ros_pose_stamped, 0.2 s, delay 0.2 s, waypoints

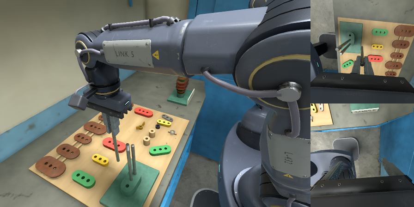R 199 -320 288, 0 0 -100, 0 -100 0, 110. L 494 244 216, 0 0 -100, 100 -1 0, 9. Base. Camera 250 502 534, 34 -76 -56, -91 -42 2
right_pose: {position: {x: 0.1992, y: -0.3202, z: 0.2885}, orientation: {x: -1.000, y: 0.000, z: 0.001, w: 0.001}}
right_gripper: {position: 0.1100}
left_pose: {position: {x: 0.4943, y: 0.2435, z: 0.2161}, orientation: {x: -0.711, y: -0.703, z: 0.000, w: 0.000}}
left_gripper: {position: 0.0090}
base: {forward: 0.0000, left: 0.0000, turn_left: 0.000}

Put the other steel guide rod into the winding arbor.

right_pose: {position: {x: 0.1988, y: -0.3202, z: 0.2885}, orientation: {x: -1.000, y: 0.000, z: 0.001, w: 0.000}}
left_pose: {position: {x: 0.4465, y: 0.2985, z: 0.2061}, orientation: {x: -0.711, y: -0.703, z: -0.001, w: 0.000}}
left_gripper: {position: 0.0005}
base: {forward: 0.0001, left: 0.0000, turn_left: 0.000}
